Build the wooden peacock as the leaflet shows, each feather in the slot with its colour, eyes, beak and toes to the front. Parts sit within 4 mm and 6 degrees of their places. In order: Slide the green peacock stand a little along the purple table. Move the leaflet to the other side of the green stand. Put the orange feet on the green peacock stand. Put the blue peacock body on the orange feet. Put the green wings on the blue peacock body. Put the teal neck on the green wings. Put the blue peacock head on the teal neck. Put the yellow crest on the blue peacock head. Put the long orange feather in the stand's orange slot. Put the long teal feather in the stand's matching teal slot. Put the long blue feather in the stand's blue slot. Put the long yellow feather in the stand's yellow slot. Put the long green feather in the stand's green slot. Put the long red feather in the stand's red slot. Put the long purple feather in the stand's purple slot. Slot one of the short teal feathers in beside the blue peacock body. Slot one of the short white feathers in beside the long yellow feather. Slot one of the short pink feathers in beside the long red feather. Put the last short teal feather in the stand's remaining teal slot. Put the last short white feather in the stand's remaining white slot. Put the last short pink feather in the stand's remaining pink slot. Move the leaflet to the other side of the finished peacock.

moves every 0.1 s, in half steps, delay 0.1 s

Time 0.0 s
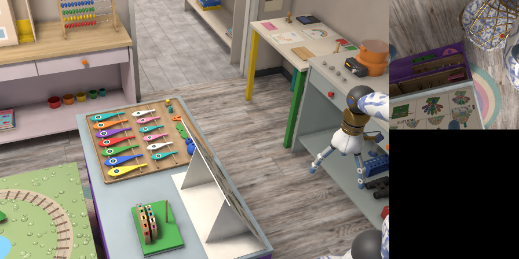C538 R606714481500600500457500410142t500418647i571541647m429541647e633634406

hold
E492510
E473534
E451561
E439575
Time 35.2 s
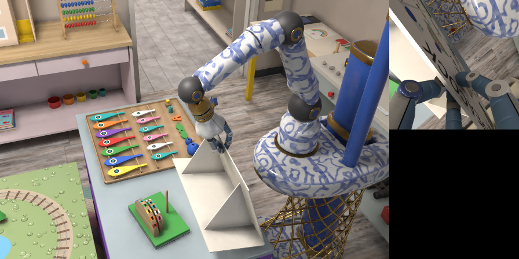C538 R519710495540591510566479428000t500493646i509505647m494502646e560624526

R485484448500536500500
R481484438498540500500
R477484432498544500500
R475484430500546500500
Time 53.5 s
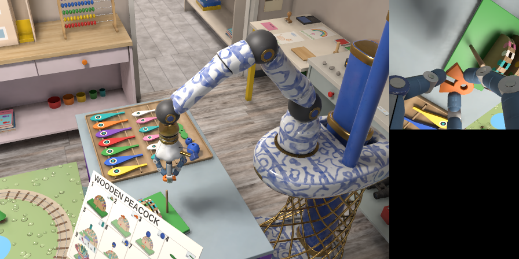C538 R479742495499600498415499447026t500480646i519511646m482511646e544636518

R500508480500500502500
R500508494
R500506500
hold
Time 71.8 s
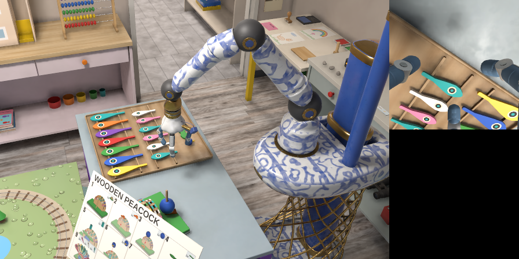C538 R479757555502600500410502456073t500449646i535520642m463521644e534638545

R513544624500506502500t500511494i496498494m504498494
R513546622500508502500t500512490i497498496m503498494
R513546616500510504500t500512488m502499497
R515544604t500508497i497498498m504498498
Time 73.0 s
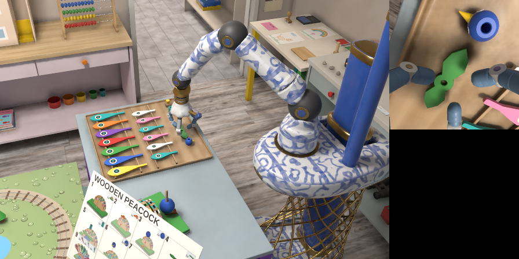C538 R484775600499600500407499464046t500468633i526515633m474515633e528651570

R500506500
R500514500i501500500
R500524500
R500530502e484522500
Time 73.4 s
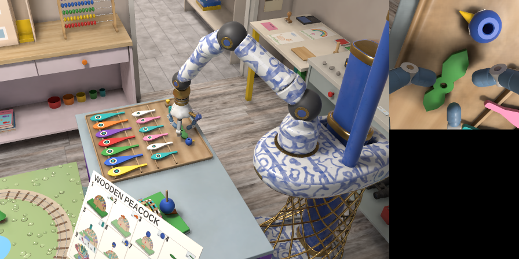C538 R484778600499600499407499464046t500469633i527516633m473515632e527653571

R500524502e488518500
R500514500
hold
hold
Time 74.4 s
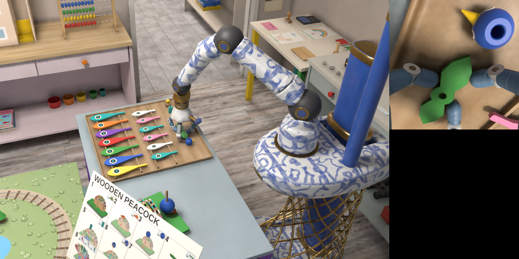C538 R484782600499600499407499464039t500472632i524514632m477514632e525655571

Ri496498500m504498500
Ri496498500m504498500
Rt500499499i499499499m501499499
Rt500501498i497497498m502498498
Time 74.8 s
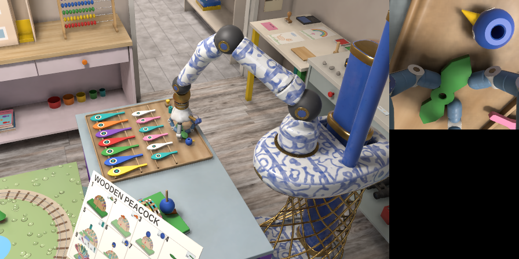C538 R484782600499600500407499464034t500475633i521513633m480512633e525655571

R500500500t500502498
R500494500t500503499i497497498m502498499
R500486500
R500480500
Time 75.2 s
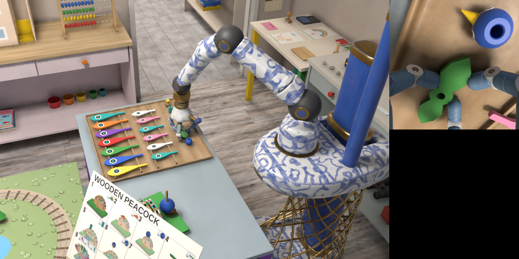C538 R484780600499600500407499464032t500474632i521513632m481511631e526654571

R502476498i498496499
R504472498
R506472496
R508478496
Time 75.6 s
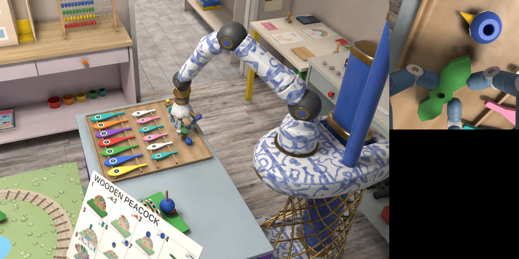C538 R485775600499600500407499464032t500474633i521513632m481511631e528650569

R506486498m500499500
hold
R500498500
hold
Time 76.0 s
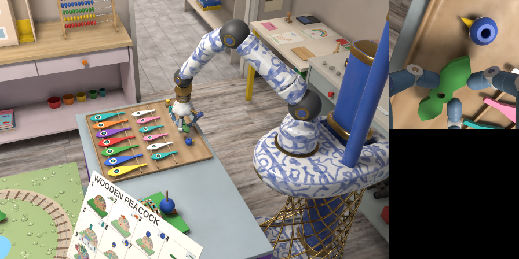C538 R486773600499600500407499464032t500474633i521513632m481511632e529649569

hold
R496490486498500498500
R492478470498498496500
R487464446496496496500i498496498m499499500
R481454422494496494500
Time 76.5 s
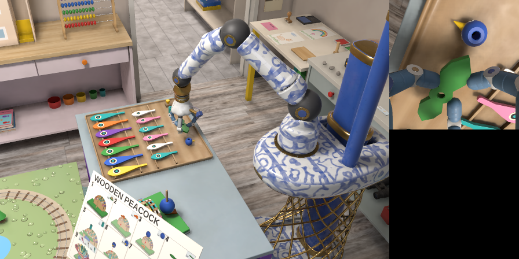C538 R484770595501600498407500463032t500474633i521513632m481511632e530646565

R479452404494496492500
R479454390494494490500
R483460384492492492500
R485468382492492494500
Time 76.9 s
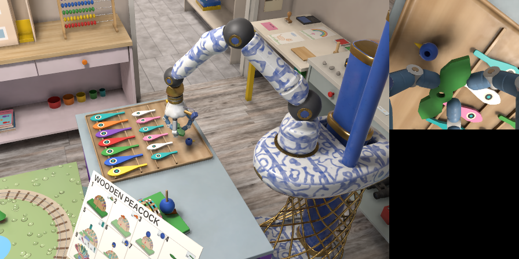C538 R480759573507600494409504459033t500474633i521513632m480511632e532641553

R487474380494494494500
R487478376496494496500
R489480376498492500500
R493480376500492502500
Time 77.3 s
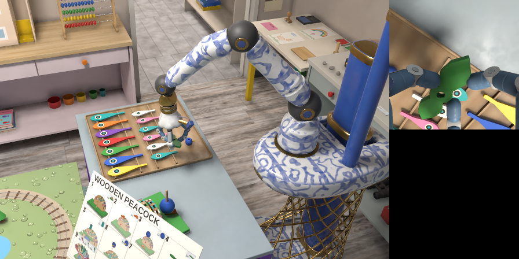C538 R478754546511599492411506454033t500474633i521513632m480511632e533639541

R493478376502492504500
R493476376504492508500
R495476376504492510500
R495478376506492510500
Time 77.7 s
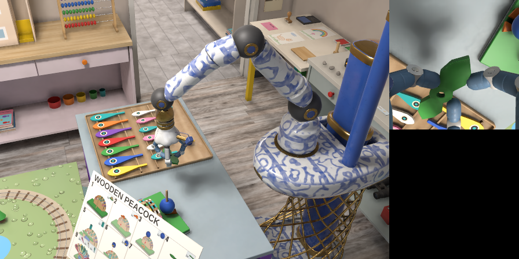C538 R476749518507600495414503449033t500474633i521512632m480511632e537637529

R497482378508492512500
R499486384508494512500
R501492404506494510500
R501500426504496508500
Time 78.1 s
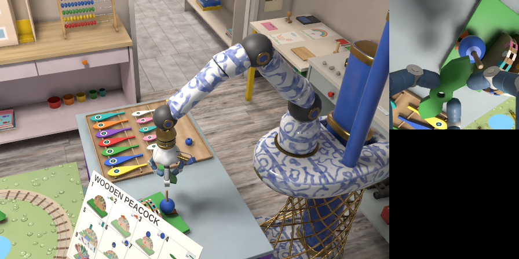C538 R476745492499600501417500444033t500474633i521512632m480511632e541639516

R500508456502498504500
R500512482
R498508496
R500506500
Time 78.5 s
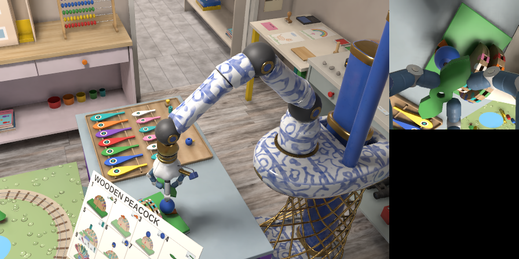C538 R476747484496600503418499443033t500474633i521512632m480511632e540641512

hold
hold
hold
R500502500502500504500
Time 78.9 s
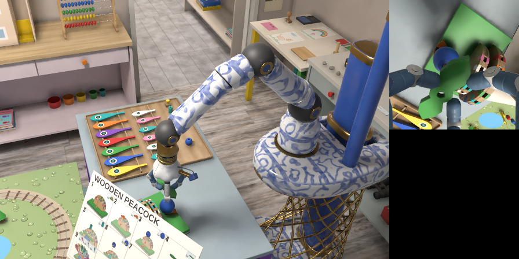C538 R476748484496600502418498443033t500474633i521512632m480511632e540641512

R500504500504500506500
R500508500
R500514502
R500524502
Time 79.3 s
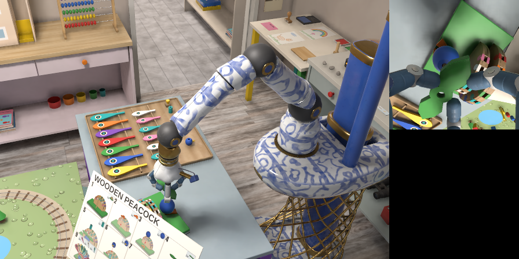C538 R476749484494600504418497443033t500474633i521512632m480511632e541641511

R502534500500500502500
R500548500
R500558500
R500546500
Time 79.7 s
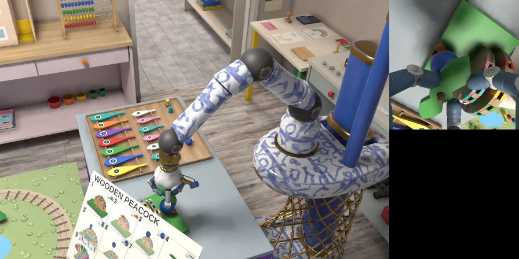C538 R476758484493600504418497443033t500474633i521512632m480511632e537646508

R500524500
hold
R500502500
hold
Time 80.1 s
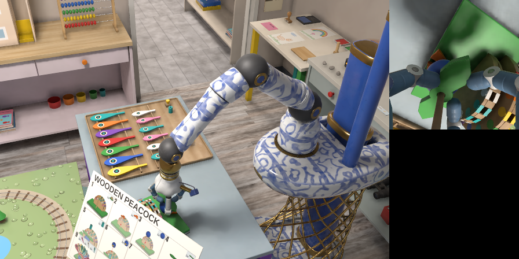C538 R476763484493600504418497443033t500474633i521512632m480511632e536647508

hold
Ri499497499
Rt500501499i500499499
Rt500499500i501500500m499500500
Rt500498500i501501500m499501500
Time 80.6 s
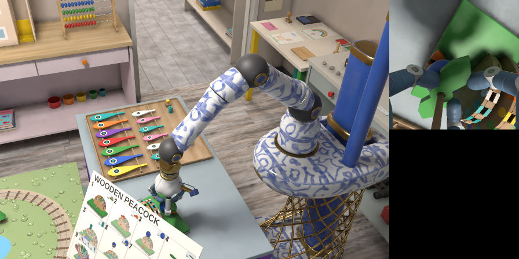C538 R476763484493600504418497443033t500473633i521513632m480511632e536647508

Rt500498500i502501500m498501500
Rt500497500i503501500m497502500
Rt500497500i503502500m496503500
Rt500499500i503501500
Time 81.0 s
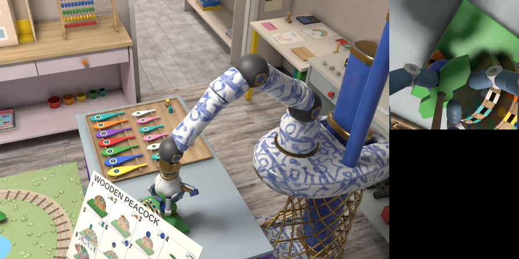C538 R476763484493600504418497443040t500470633i524514632m477513632e536647508

R500498500m497502501
R500494500
R500486500
R500470502
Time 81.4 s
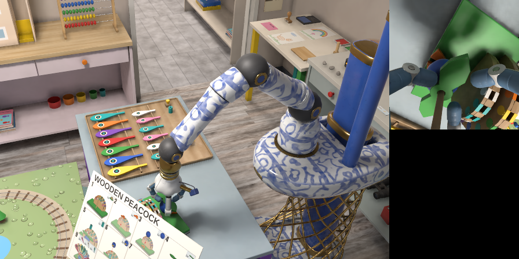C538 R476762484493600504418497443043t500470633i525515632m475515633e537647508

R500452502
R500438500e524474506
R500436500
R502450498
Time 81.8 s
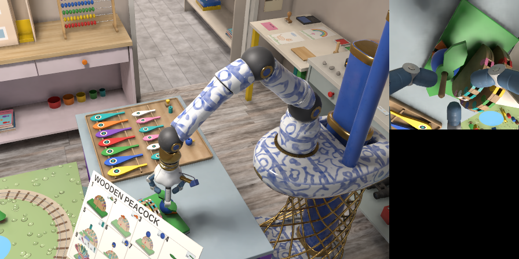C538 R476751484493600504418496443043t500470633i525515632m475515633e540643510

R500468502
R498484500
hold
hold
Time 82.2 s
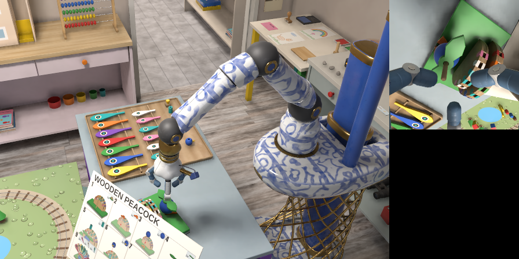C538 R476745484493600504418497443043t500470633i525515632m475515633e543640511

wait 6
Rt500498502i502501502m498501502
Rt500487510i512507510m488507510
Rt500472514i528516515m472516515
Rt500456511i537521512m463521512
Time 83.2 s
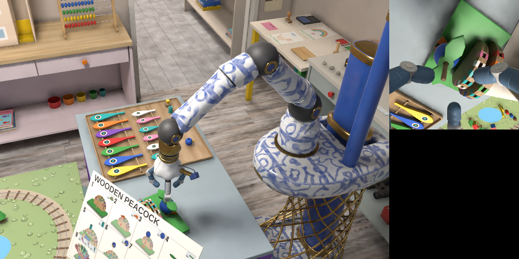C538 R476745484493600504418497443071t500457643i538522643m462522643e543640511

Ri532519504m468519504
Rt500478499i520512499m480512498
Rt500490498m491505498
Rt500495499
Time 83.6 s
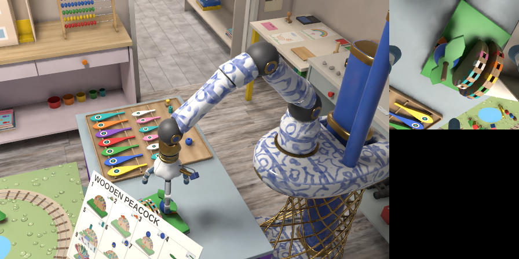C538 R476745484493600504418497443142t500420647i570541647m430541647e543640511

hold
hold
R496504516502504498500t500510500i495497500m505497500
R490506538502510498500t500513500i490494500m510494500
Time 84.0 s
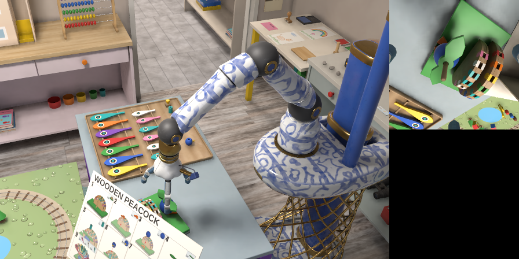C538 R476746486494600505417497444142t500421647i570540647m430540647e542640511

R481510566502518498500t500511500i490494500m510494500
R477512588504524496500t500507500i491495500m509495500
R475516608506528494500t500506500i491494500m509495500
R475518620506530494500t500505500i491494500m509495500
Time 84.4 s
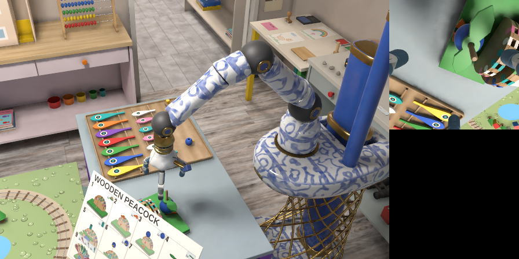C538 R471749504498600508409501459116t500434647i557533647m443533647e538641516

R481518624506532494500t500505500i491495500m509495500
R487518626506532496500t500506500i490495500m510495500
R491518626504532496500t500507500i490495500m510495500
R495518628504532498500t500508500i490494500m510494500
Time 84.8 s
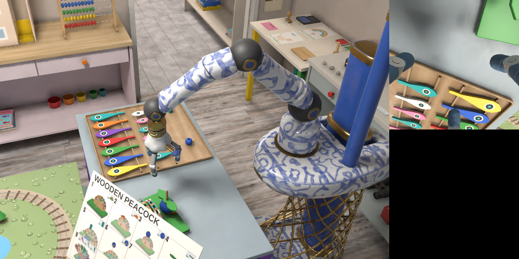C538 R468753532504599512402506482093t500441647i545526647m454527647e532644525

R497516626504532500500t500508500i490494500m510494500
R499516626502532500500t500508500i490494500m510494500
R499518628502530500500t500508500i489494500m511494500
R499516626502528502500t500509500i489494500m511494500
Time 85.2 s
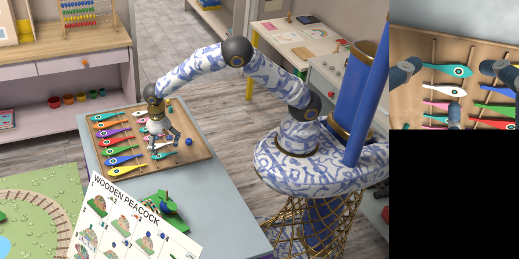C538 R467757560507599512400507507069t500451647i534520647m466520647e526647536

R501516626500528502500t500512500i489494500m511493500
R503516626498528504500t500512500i490494500m510494500
R505516628498528506500t500513500i495497500m505497500
R505516628498528506500t500513499i496498499m504498499
